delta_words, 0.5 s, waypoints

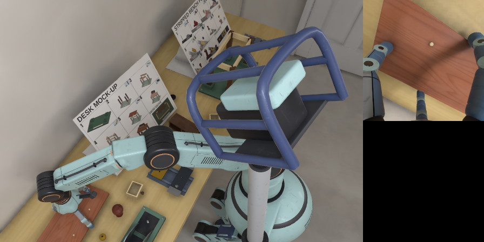R -371 1135 443, 5 99 13, -38 14 -91, 139, tips 0 -67 150, 78 38 143, -72 33 147. Base. Camera 1167, 0 80 59, 100 -1 0

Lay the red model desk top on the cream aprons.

R right 41 up 158 away 36 tipnear 3 cw 19 tipleft 1 close 15t500500500i478494507m523495505 B500500500
